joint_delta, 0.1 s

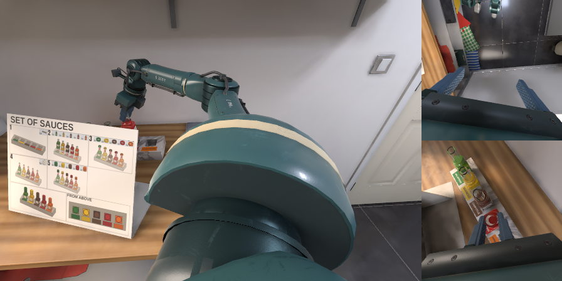R joints 68 76 -62 60 -89 64 -17, 525 -636 1037, 50 -2 -86, -4 -100 0, 24. L joints 135 35 -113 86 125 -98 46, 459 188 1254, 0 0 -100, 0 100 0, 110. Torso joints 454. Base. Head -76 36. Camera 51 -85 1397, 20 -78 -59, -97 -25 0

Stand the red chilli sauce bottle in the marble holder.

R493502499504502492502490 L500501500501500500500500 B500500500
